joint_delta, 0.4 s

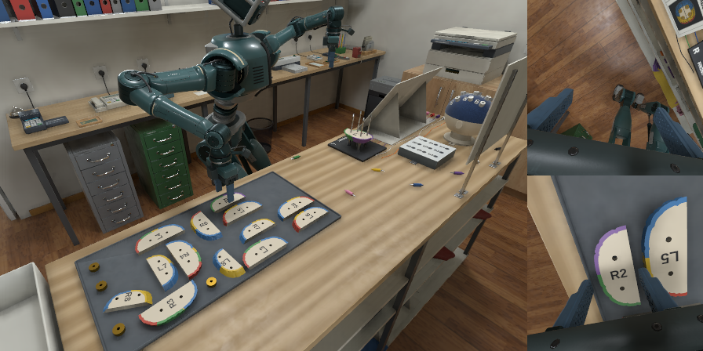R joints 80 127 -105 125 -98 69 -57, 158 -511 45, 0 0 -100, 83 -55 0, 63. L joints 123 72 -99 114 -71 106 -125, 368 331 284, 0 0 -100, 19 -98 0, 110. Torso joints 368. Base. Camera 535 -1219 642, -27 79 -56, 95 31 -2

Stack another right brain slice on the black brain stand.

R495481461483479461508500 B500500500
